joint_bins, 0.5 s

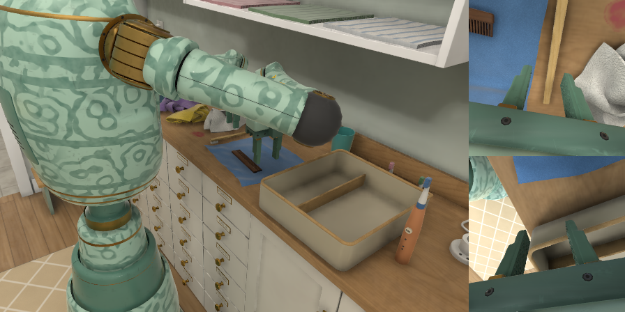R joints 72 54 -84 122 -142 105 -46, 377 -221 121, 1 -1 -100, 99 -14 1, 48. L joints 57 18 -61 81 93 -120 85, 497 103 69, 0 -1 -100, 12 99 -1, 39. Torso joints 389. Base. Camera -200 -851 600, 52 70 -49, 81 -58 3

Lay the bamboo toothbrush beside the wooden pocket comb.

128 128 128 128 128 128 128 112 128 130 128 127 127 129 141 91 128 128 128 128
